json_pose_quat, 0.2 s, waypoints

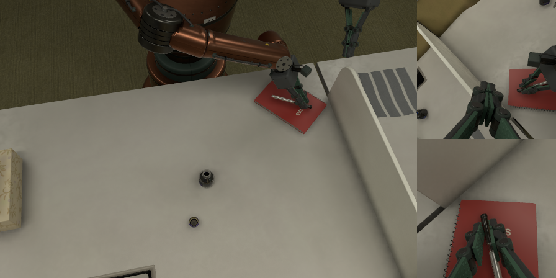R 538 326 44, 28 48 -83, 86 -51 0, 12. L 544 400 295, 59 -16 -79, -75 -47 -47, 0. Camera 1187 -151 1138, -46 11 -88, 19 98 2
{"right": {"position": [0.538, 0.326, 0.044], "rotation": [0.146, -0.830, -0.474, -0.255], "gripper": 0.012}, "left": {"position": [0.544, 0.400, 0.295], "rotation": [0.096, -0.798, 0.507, -0.311], "gripper": 0.000}}

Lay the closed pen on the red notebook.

{"right": {"position": [0.539, 0.327, 0.036], "rotation": [0.147, -0.828, -0.476, -0.257], "gripper": 0.008}, "left": {"position": [0.544, 0.401, 0.295], "rotation": [0.098, -0.797, 0.508, -0.311]}}
